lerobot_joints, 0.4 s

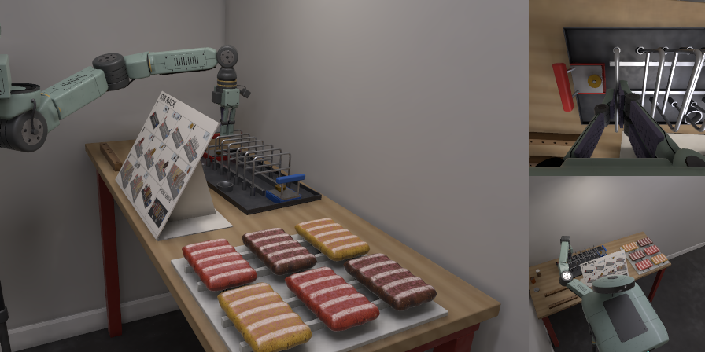R joints -44 108 89 65 74 98 -29, 838 106 105, 0 0 -100, 11 -99 0, 4. Torso joints 613. Base. Camera 275 -1334 505, 42 84 -34, 90 -43 5
{"j1.pos": -43.8, "j2.pos": 107.8, "j3.pos": 89.4, "j4.pos": 65.2, "j5.pos": 73.9, "j6.pos": 98.1, "j7.pos": -29.1, "grip.pos": 3, "t1.pos": 613.0, "forward.pos": 0.0, "left.pos": 0.0, "turn_left.pos": 0.0}

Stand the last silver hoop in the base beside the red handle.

{"j1.pos": -43.8, "j2.pos": 107.7, "j3.pos": 89.5, "j4.pos": 65.4, "j5.pos": 74.0, "j6.pos": 97.9, "j7.pos": -29.2, "grip.pos": 15, "t1.pos": 613.0, "forward.pos": 0.0, "left.pos": 0.0, "turn_left.pos": 0.0}
